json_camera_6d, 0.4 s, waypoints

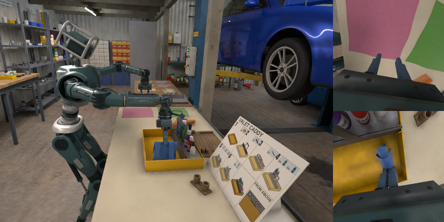R -5 156 1018, 0 99 12, 16 12 -98, 4. L -185 -112 1714, -4 95 30, 99 -1 16, 40. Base. Camera 588, 4 -95 -31
{"right": {"position": [-0.005, 0.156, 1.018], "rotation": [0.988, -0.019, 0.156, 0.157, 0.118, -0.981], "gripper": 0.004}, "left": {"position": [-0.185, -0.112, 1.714], "rotation": [-0.159, -0.306, 0.939, 0.986, -0.007, 0.165], "gripper": 0.040}, "base": [0.000, 0.000, 0.000]}

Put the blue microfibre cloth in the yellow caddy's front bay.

{"right": {"position": [-0.017, 0.187, 1.093], "rotation": [0.987, -0.017, 0.158, 0.152, -0.188, -0.970], "gripper": 0.005}, "left": {"position": [-0.185, -0.112, 1.714], "rotation": [-0.159, -0.306, 0.939, 0.986, -0.007, 0.165], "gripper": 0.040}, "base": [0.000, 0.000, 0.000]}
